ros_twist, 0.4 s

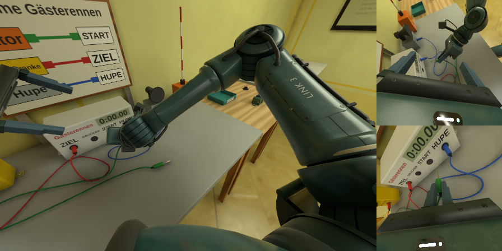R 493 64 76, 69 36 -63, 9 -90 -42, 13. L 456 145 245, 18 -78 -61, -92 9 -38, 110. Base. Camera 109 -32 396, 72 -29 -62, -38 -93 0

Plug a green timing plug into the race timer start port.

right_twist: {linear: {x: 0.075, y: 0.045, z: -0.049}, angular: {x: 0.18, y: 0.05, z: 0.51}}
right_gripper: {position: 0.000}
left_twist: {linear: {x: 0.000, y: 0.000, z: 0.000}, angular: {x: 0.00, y: 0.00, z: 0.00}}
left_gripper: {position: 0.110}
cmd_vel: {linear: {x: 0.000, y: 0.000}, angular: {z: 0.000}}
